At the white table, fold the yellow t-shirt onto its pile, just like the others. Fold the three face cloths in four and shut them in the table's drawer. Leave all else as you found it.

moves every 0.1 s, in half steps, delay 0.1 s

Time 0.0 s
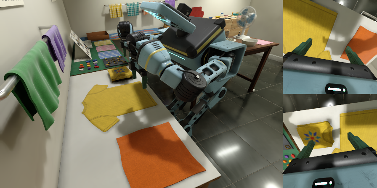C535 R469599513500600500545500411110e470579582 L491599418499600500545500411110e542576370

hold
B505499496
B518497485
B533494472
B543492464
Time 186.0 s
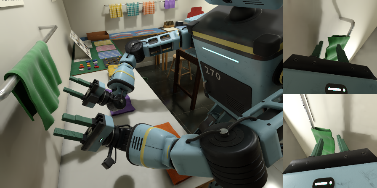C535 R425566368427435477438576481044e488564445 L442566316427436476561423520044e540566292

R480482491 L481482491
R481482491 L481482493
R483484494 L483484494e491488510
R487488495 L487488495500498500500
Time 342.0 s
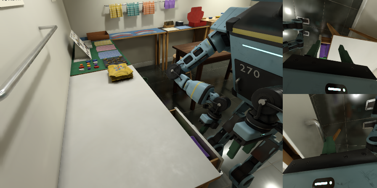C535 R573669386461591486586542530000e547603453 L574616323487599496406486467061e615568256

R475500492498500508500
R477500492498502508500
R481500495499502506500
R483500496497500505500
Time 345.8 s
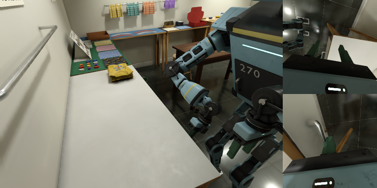C535 R555670380448584482579555527000e544599452 L574616323487599496406486467061e615568256

R488500497500500502500
R484500496
R500500500500500500500
hold
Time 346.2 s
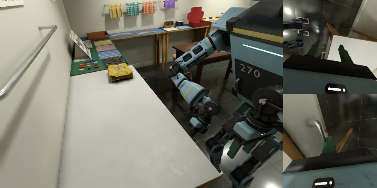C535 R555670380448584482579555528000e544599452 L575616323487599495406486467061e615568256

hold
R498500500
hold
hold
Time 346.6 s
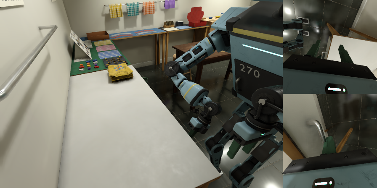C535 R555670380448584482579555528000e544599452 L574616323487599496406486467061e615568256

R513496505500502500500
R528492511500502498500
R536488515501500496500
R532486514501500494514
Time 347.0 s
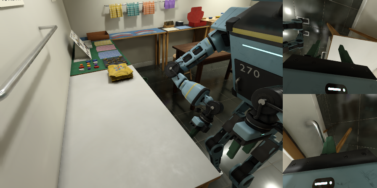C535 R558668381449584483580554527000e544600452 L574616323487599496406486467061e615568256

R528482513502500492507
R522476511504500491509
R518468512504500491500
R515462516505500489509e486482509
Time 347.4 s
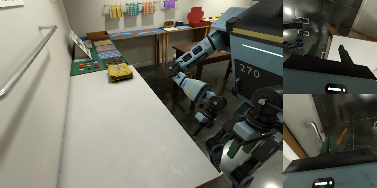C535 R564664384454587484583548528009e545600454 L574616323487599496406486467061e615568256

R511456521505500487500e483476512
R507450522505500487507e484474517
R505446522505500487500e485472521
R501446521505500487508e485470521
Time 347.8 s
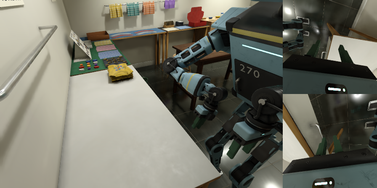C535 R566654389463592487587540530023e541595457 L574616323487599496406486467061e615568256

R497450520505502489500e483468521
R493452519502502490507
R491452520502500490500
R489454520504500493507
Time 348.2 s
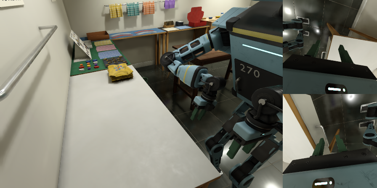C535 R565643393470595490590531530038e538589462 L574616323487599496406486467061e615568256

R487456520504500493500
R487460520504500493506
R486462517502500492500
R486464517502500492505
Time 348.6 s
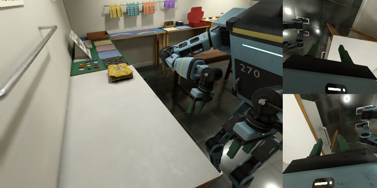C535 R563633397476597492592526531051e536582467 L574616323487599496406486467061e615568256

R484468517503500495500
R482470514503500495505
R483472512501500494500
R485474513501500494500
